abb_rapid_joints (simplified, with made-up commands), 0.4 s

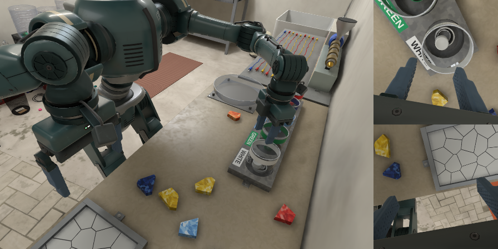R joints 108 88 -84 125 -75 110 -141, 305 -373 256, 0 0 -100, 1 -100 0, 110. L joints 86 14 -81 73 84 -96 104, 530 41 155, 0 0 -100, 71 -70 0, 52. Torso joints 393. Base. Camera 571 -520 585, -37 68 -64, 85 53 7
T_ROB_R: MoveAbsJ [108.2,88.3,-83.7,125.5,-74.7,109.5,-140.7], v10, fine, tool0;
T_ROB_R: g_MoveTo 110.0;
T_ROB_L: MoveAbsJ [86.2,13.9,-81.3,72.8,84.0,-96.3,103.7], v10, fine, tool0;
T_ROB_L: g_MoveTo 52.3;
Set_torso [393.3];
Set_base [0.0,0.0,0.0];

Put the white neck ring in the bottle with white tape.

T_ROB_R: MoveAbsJ [108.1,88.4,-83.7,125.6,-74.8,109.4,-140.8], v10, fine, tool0;
T_ROB_L: MoveAbsJ [90.8,20.6,-79.8,95.5,91.8,-100.6,120.1], v300, fine, tool0;
T_ROB_L: g_MoveTo 95.4;
Set_torso [394.4];
Set_base [0.1,-0.2,0.0];
